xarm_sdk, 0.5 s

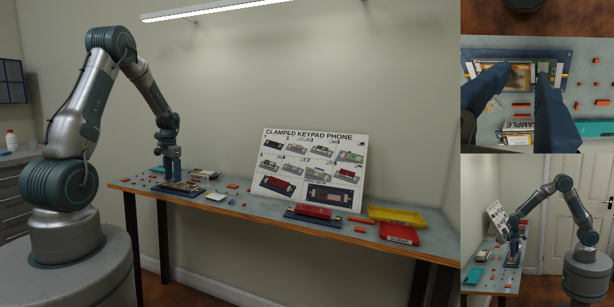R 535 79 56, 2 4 -100, 28 96 4, 45. Base. Camera -331 -626 405, 88 42 -22, 43 -90 1
arm.set_servo_cartesian([534.7, 79.1, 56.0, 177.7, 0.3, 163.5])
arm.set_gripper_position(425)
base.move(0.0, 0.0, 0.0)

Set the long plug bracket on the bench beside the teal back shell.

arm.set_servo_cartesian([543.9, 81.5, 60.9, 173.2, -1.3, 123.5])
